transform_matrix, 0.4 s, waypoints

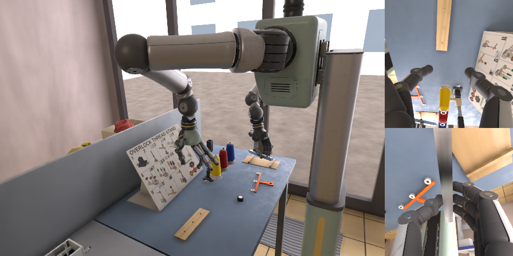R 212 -307 94, -27 15 -95, -51 -86 1, 10, tips 0 -16 144, 23 12 147, 0 12 146, -23 11 147. L 357 200 247, 0 1 -100, 100 1 0, 54, tips 0 37 145, 23 -102 129, 0 -35 147, -23 -103 129. Base. Camera -131 943 701, 51 -80 -33, -85 -52 -5
right matrix: 0.820 -0.505 -0.269 0.212 -0.483 -0.863 0.149 -0.307 -0.307 0.008 -0.952 0.094; gripper: 0.010; thumb: 0.000 -0.016 0.144; index: 0.023 0.012 0.147; middle: 0.000 0.012 0.146; ring: -0.023 0.011 0.147
left matrix: -0.006 1.000 -0.004 0.357 1.000 0.006 0.006 0.200 0.006 -0.004 -1.000 0.247; gripper: 0.054; thumb: 0.000 0.037 0.145; index: 0.023 -0.102 0.129; middle: 0.000 -0.035 0.147; ring: -0.023 -0.103 0.129
base: 0.000 0.000 0.000

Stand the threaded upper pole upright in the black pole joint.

right matrix: 0.505 -0.821 -0.267 0.204 -0.770 -0.568 0.291 -0.260 -0.390 0.059 -0.919 0.119; gripper: 0.000; thumb: 0.000 0.008 0.133; index: 0.023 -0.001 0.141; middle: 0.000 0.000 0.141; ring: -0.023 -0.003 0.141
left matrix: -0.006 1.000 -0.003 0.357 1.000 0.006 0.006 0.200 0.006 -0.003 -1.000 0.247; index: 0.023 -0.103 0.130
